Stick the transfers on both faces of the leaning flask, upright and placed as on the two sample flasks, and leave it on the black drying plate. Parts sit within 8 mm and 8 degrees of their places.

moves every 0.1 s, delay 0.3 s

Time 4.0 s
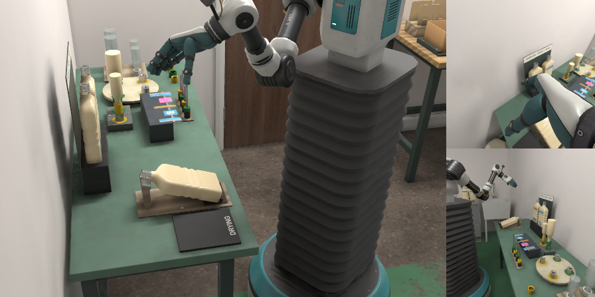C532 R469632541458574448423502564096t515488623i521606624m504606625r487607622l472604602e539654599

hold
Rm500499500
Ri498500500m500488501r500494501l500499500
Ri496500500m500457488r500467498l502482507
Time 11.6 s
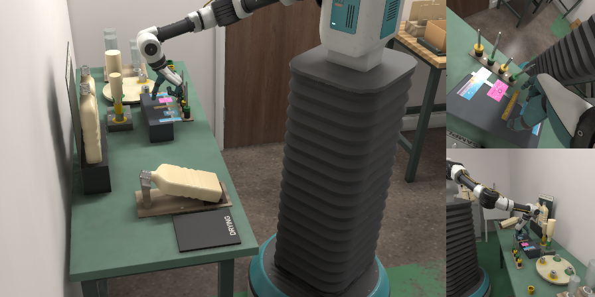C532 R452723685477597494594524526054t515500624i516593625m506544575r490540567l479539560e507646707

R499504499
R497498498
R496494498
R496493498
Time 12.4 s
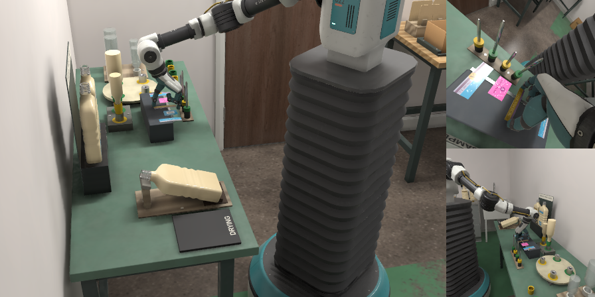C532 R450727685477597494594524525054t515500624i516593625m506544575r490540567l479539560e506649703

Rt500505501i500493501m500500498r500501498l500500499
R501497499t500506501m500500497r500500497l500500498
R503498500t500504500i500497500m501500500r500500499l500501500
R503498501i500497499m500500501r500500501l500500501
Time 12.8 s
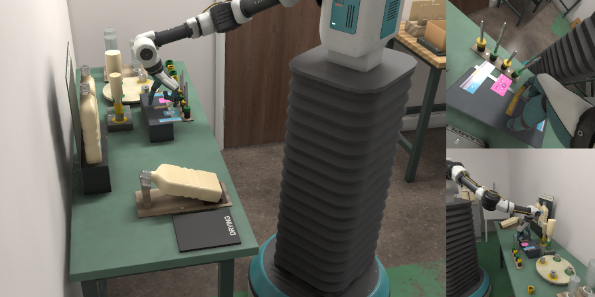C532 R447724684477597494594524525053t515500624i516592625m506544575r490540567l479539560e505649701

R503499500
R503499500t500502500i500496500
R503499500t500503500
R503498500t500509500i500495501
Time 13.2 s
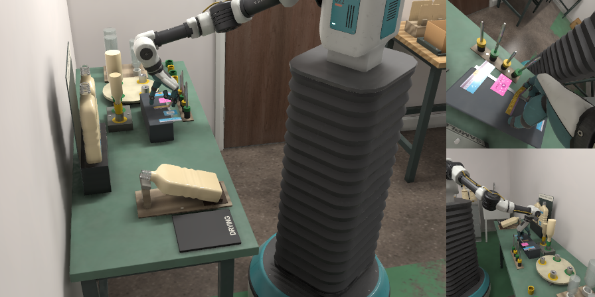C532 R448724684477597494594524525044t515505625i516586625m506544574r490540566l479539559e505649702

R503498500t500502500i500496500r500500499
R503499500t500501500i500496500r499500500
R503499500t500502500i500496500r500500501
R504499500t500509500i500495500r500500501
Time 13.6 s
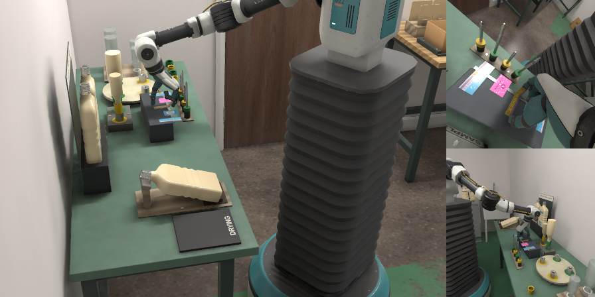C532 R449725684477597494594524525037t515511625i516581626m506544574r490540566l479539560e506648703

Rt500500499i500498500
R503498500t500504499i500494499m500500498r500500498l500501498
R503498500t500504500i499495500m500500501r500500499l501500500
R503499501t500510500m500500501
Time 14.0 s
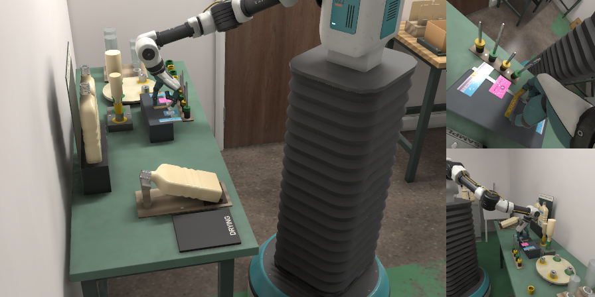C532 R450725684477597494594524525030t515515625i516576626m506544574r490540567l479539560e506648704

R503499500t500504500i500496500r500500501l500500501
R503499500t500504500i500494500
R503499500t500504500
R504499500t500509500i500495500
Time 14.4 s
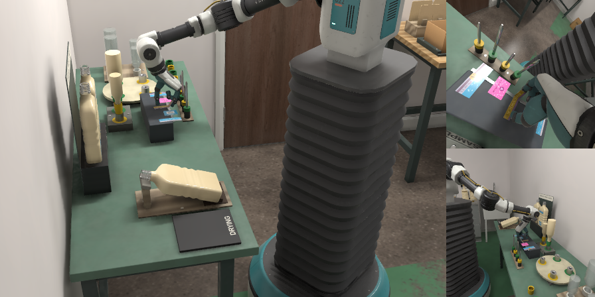C532 R450725685477597494594524525022t515521624i515572626m506543574r490540566l479539559e507648705

R504499500t500502500
R504499500t500504499i500493498m500500498r500500498l501500498
R504499500t500504500i500495500m501500500r500501500l501500500
R504499500t500510500m500500501r500500501
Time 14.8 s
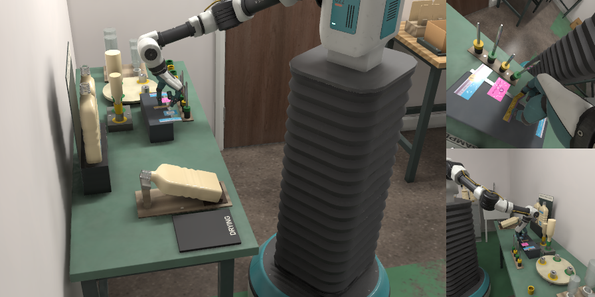C532 R452725685477597494594524525012t515527624i515565626m506543574r490540566l478539560e507648706

R504499500t499506501i500498501m500500501r500500501l500500501
R504499500t500504500i501495500
R504499500t500500499i500498500
R504499501t501505498i501494498m500500499r500500498l500500499
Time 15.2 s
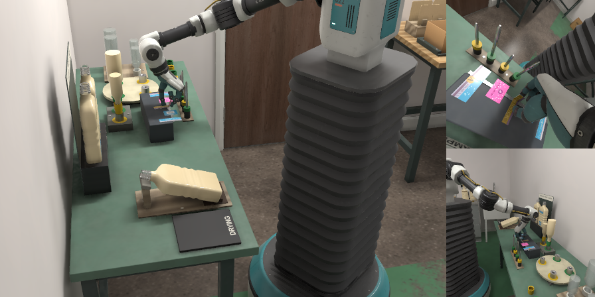C532 R453726685477597494594524525004t515533624i515560626m506543574r490540566l479539559e508647707

Rt500503500i500499500m499500500r500500499l501500500
Rt500502500i501496499m500500499l500500499
Rt500502499i501496499m500500497r500500498l500500498
Rt499503501i500497501m500500501r500500501l500500501
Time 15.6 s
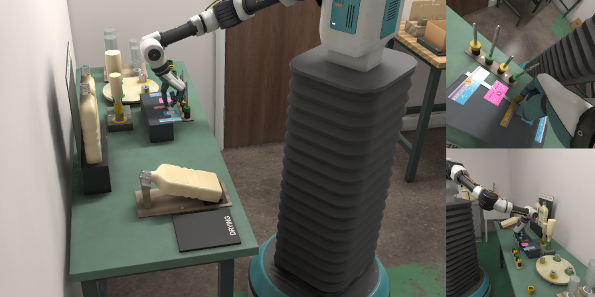C532 R454726686477597494594524525000t516537623i516555625m506543574r490540565l479539559e508647708

Rt500502501
R501498499t500498501m500500502
Rt501502498i501497498m500500499r500500499l500500499
Rt501504498i501496498m500500497r500500497l500500497
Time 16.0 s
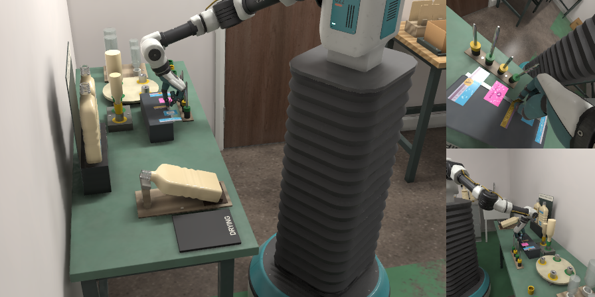C532 R454726686477597494594524525000t515538624i517552626m506543573r490540565l479539559e508647708

Rt500509498i500496499m500500497
R500497499t500511498i500496499m500500497r500500497l501500497
R499495499t500510498m500500497r500500497
R498491498t500507498i501493498m500500497l501501498
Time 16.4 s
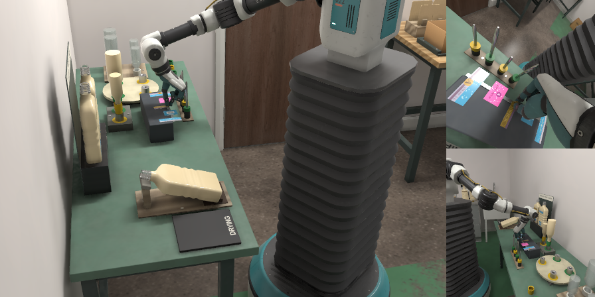C532 R454726686477597494594524525000t516537624i517550625m506543572r490540564l478539557e508647708

R497486498m500500497r500501498l500501498
R496481498
R494477497
R492473497m500501499r499501499
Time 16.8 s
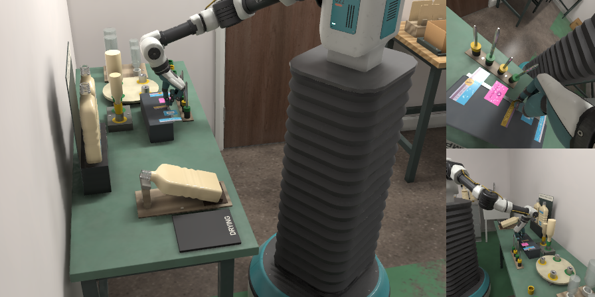C532 R453724685477597494594524525000t515540624i517551626m506543569r490540561l479540555e507645708

R492470497
R494475498
R498487498
R501496499
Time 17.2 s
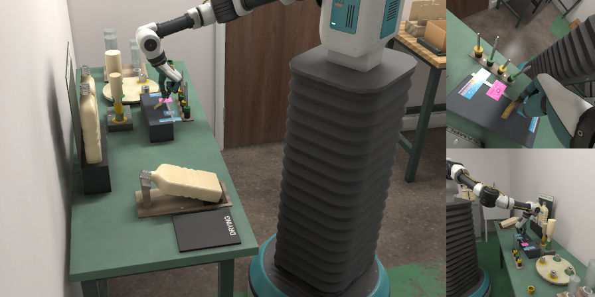C532 R450714685477597494594524525000t515540624i517551626m506544567r490541560l479540554e505640709

hold
hold
R499491489500503502500
R498485476501506505500t501506498i501494498
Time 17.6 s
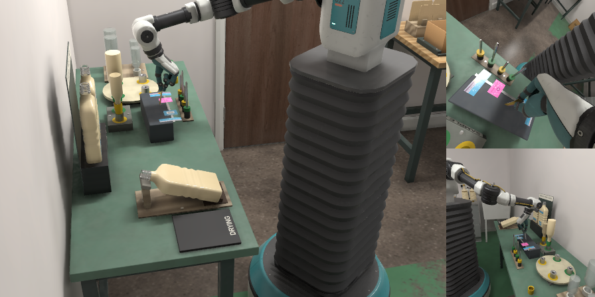C532 R449710684477597494594524525000t515540624i517551626m506544566r490541559l479540554e504639709

R502485462500511508500
R508488451499515509500t501505498m500500501
R513491446498518509500
R516493444496520510500
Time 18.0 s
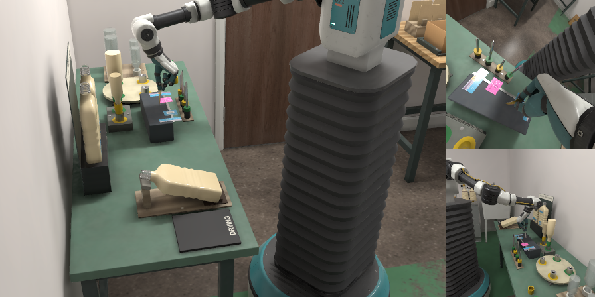C532 R448706678472596496594529520000t515540624i517551626m506544566r490541559l479540554e504639708

R519496444494522509500r500500501l500500501
R520498441492524508500
R518501439491526507500
R516504438490527506500
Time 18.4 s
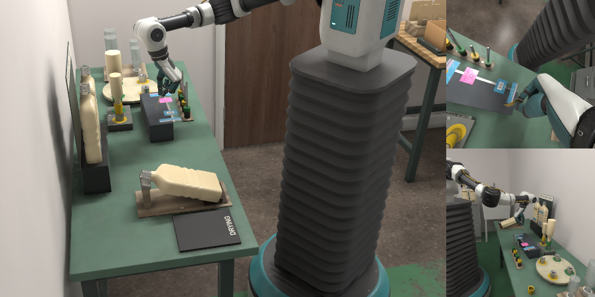C532 R452703656458591502591542493000t515540624i517551625m506544567r490541560l479540554e505646704

R516505436489529505500
R515505436488530504500
R516501437486531502500
R518496438484532501500
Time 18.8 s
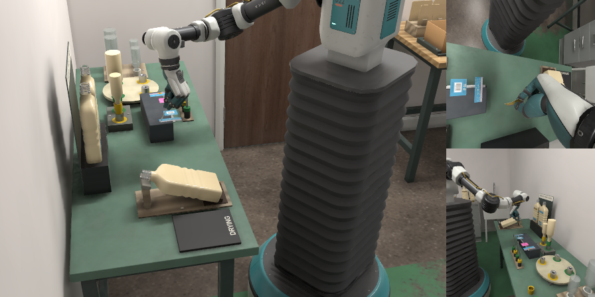C532 R459704630451587508576547455000t515540624i517551625m506544567r490541560l478540555e508659693

R519491439483531499500
R520488441482530497500
R518487446481528496500
R515490454482524496500
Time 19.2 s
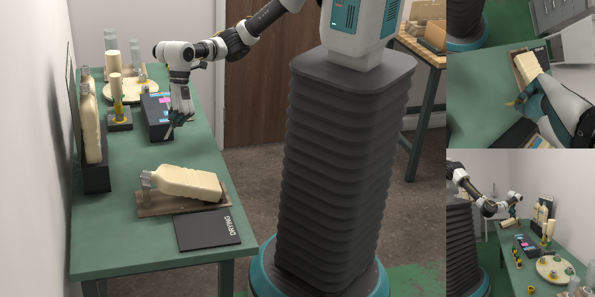C532 R465705604454588512546536419000t515540624i517551625m506544567r490541561l478540555e514671678

R509498467487517496500
R504505480492510497500
R501505491
hold
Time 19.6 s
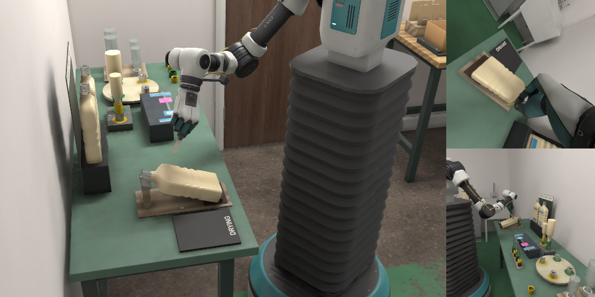C532 R472701582463593505512511401000t515540624i517551625m506544567r490541561l478540555e520677667

hold
hold
hold
R497503501499501500500
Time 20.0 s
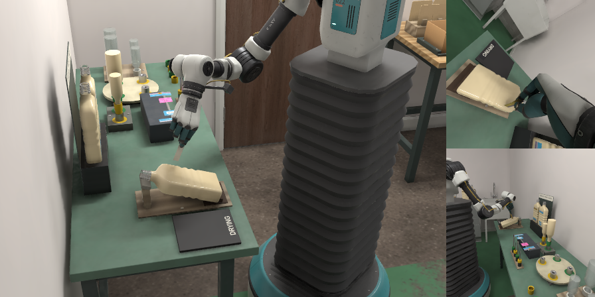C532 R472703579465593503507506400000t515540624i517551625m506544567r490541561l478540555e522678665

R494507500
R495509496
R498508491
R500507490
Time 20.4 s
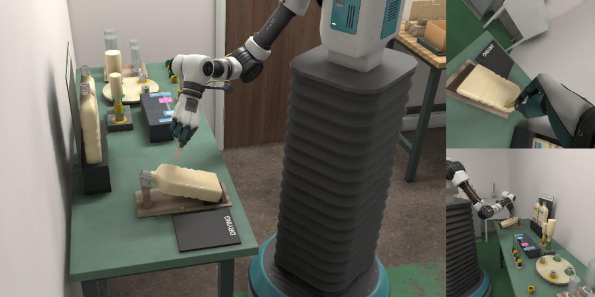C532 R471704579465594503506505400000t515540624i517551625m506544567r490541561l478540555e521678666

R501505490
R501506486498499500500
R501508483496499500500
R501510483494498499500
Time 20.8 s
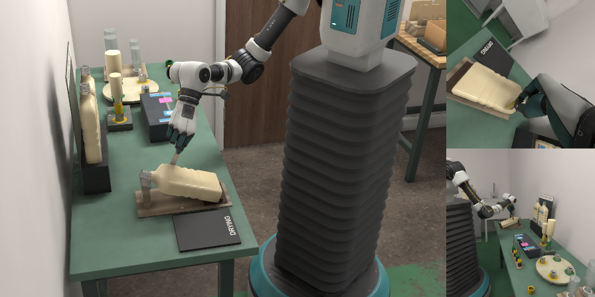C532 R470708576465594503506505400000t515540624i517551625m506544567r490541561l478540555e523679662

R500510486493497499500
R500507492495498499500
hold
R501498500499500500500
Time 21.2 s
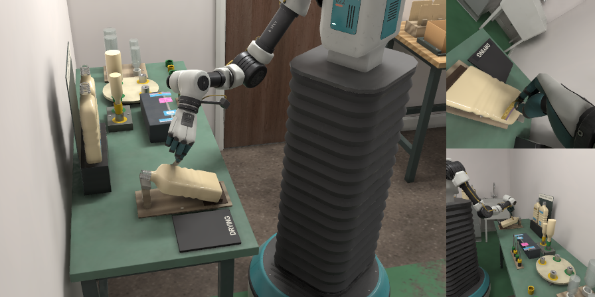C532 R470712569466594496508499400000t515540624i517551625m506544567r490541561l478540555e524680658

hold
hold
R500506497497498499500
R498512494494497498500
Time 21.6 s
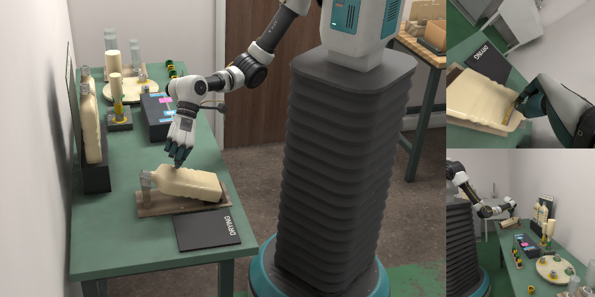C532 R469713567467594492509495401000t515540624i517551625m506544567r490541561l478540555e525680658

R498512494494498499500
R498508495496499500500
R499507497497498499500
R499505499496498499500
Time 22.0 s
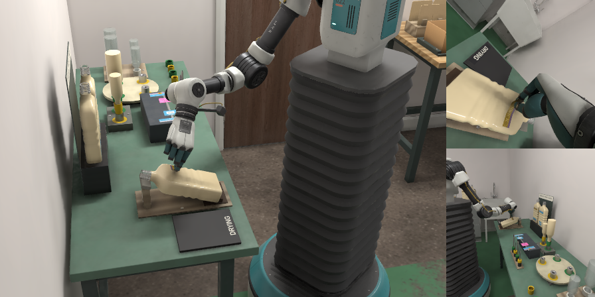C532 R469717566469594487512490401000t515540624i517551625m506544567r490541561l478540555e525680657

R500503500
Rt500503500i501496499
Rt500501500i500498500
Rt500498500i500501500
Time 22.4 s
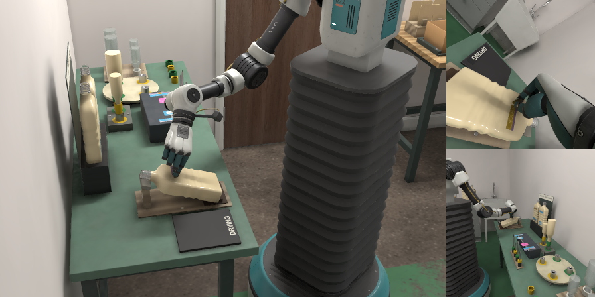C532 R468719564470593481514484402000t515540624i517551626m506544567r490541561l478540555e525680657

Rt500496500i499503500
Rt500495500i499507501
Rt500495500
Ri499508501
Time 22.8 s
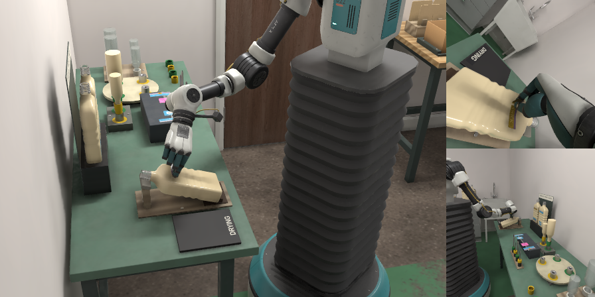C532 R468719564470593480514484402000t515540624i517551626m506544567r490541561l478540555e525680657

Rt500494501i499509500
Ri499509500
Rt501493502i500503498
Rt500488502i499505499m500500501r500500501l500500501
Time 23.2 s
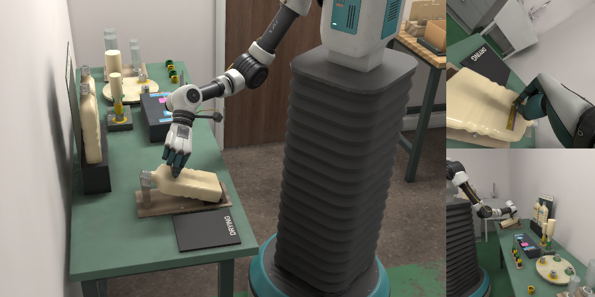C532 R468720564470593480514484402000t515538623i516554626m506544567r490541561l478540555e525680657

R500502499t500486502i499503500m500500502r500499503l500500502
R501502497t500481502i499507500m500500502
R501502496t500480502m500500502r500499503l500500502
R501502496t501478501i500507500m500500502r500500502
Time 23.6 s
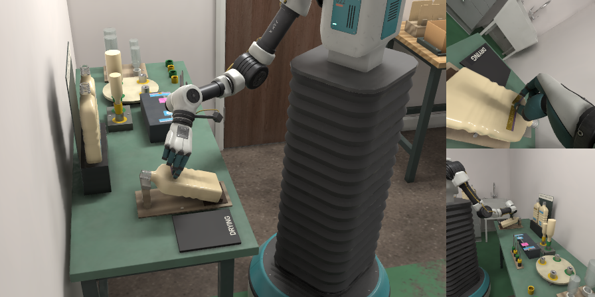C532 R468719564470593480514484402001t515536623i516561625m506545568r490541561l478540555e525680657

R501503497t500479501m500500502r500500502l501500501
R501503497t500478500i500507500m500500502l501500501
R501503497t500480500i500506500m500500502r500500501
R501504497t500483500l500499501
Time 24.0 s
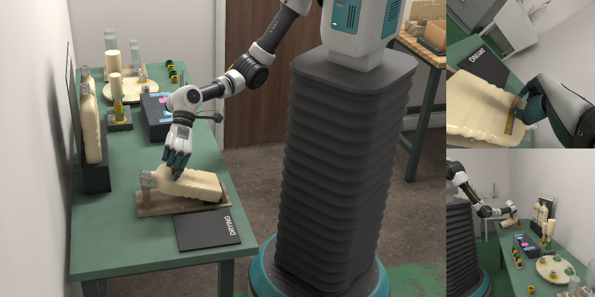C532 R468719562470593480514484402018t516523623i515568625m506545571r490540565l478540558e525680655

R501504497
R501503498t500492500i500502500m500499501
R502499503502499501500t500503501i500499500m500499499r500500498l501500499
R502494509505498501500t500506501m500499497r500500497l501500498
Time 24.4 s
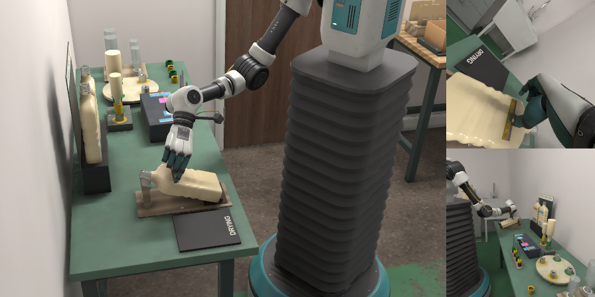C532 R468718560470593481514484402035t516509624i515574625m506544573r490540566l478540559e525680653

R500494516510496502500t500507501r500500497l501500497
R499498520513495504500t500504500m500500497r500500497
R498505515510496503500t500503500i500505500m500500504r500500502l500500502
R498509507505498501500m500500504r500500502
